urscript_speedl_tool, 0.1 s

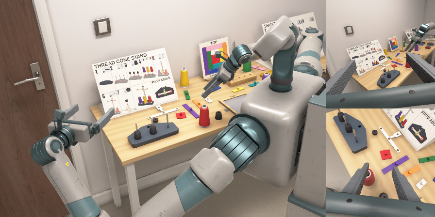R 152 849 1509, -61 78 15, 24 0 97, 60. L -278 624 1026, 32 9 94, 95 -3 -32, 128. Base. Camera 1019, -3 52 85, 100 6 0

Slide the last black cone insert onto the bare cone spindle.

speedl(in_tool([-0.208, 0.058, -0.024, 0.14, -0.01, -0.18]), a=5) # right
rq_move(136) # right
speedl(in_tool([0.000, 0.000, 0.000, 0.00, 0.00, 0.00]), a=5) # left
rq_move(0) # left
set_base([0.000, 0.000, 0.00])
